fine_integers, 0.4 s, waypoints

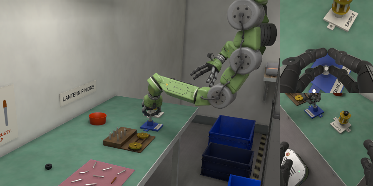R 321 -317 1017, 51 52 -68, 76 -64 8, 126, tips 18 -74 147, 18 74 147, -18 74 147, -18 -74 147. L 519 -13 884, 31 -56 -77, -87 -49 0, 0, tips 18 9 145, 18 -7 145, -18 -11 146, -18 11 146. Base. Camera 4 1413 1407, 36 -89 -27, -92 -38 2
32091,-31703,101689,-23862,-11626,-10962,12610,1843,-7383,14668,1842,7364,14674,-1842,7364,14674,-1842,-7364,14674,51940,-1349,88404,23059,-13496,8307,0,1842,939,14550,1842,-659,14486,-1842,-1134,14641,-1842,1132,14647,0,0,0

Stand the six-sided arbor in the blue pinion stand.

32079,-31706,101689,-23864,-11637,-10977,12610,1843,-7381,14669,1842,7362,14675,-1842,7362,14674,-1842,-7362,14674,51940,-1345,88415,23062,-13498,8305,2123,1842,1806,14697,1842,-1904,14678,-1842,-1929,14689,-1842,1927,14695,-4,2,-1
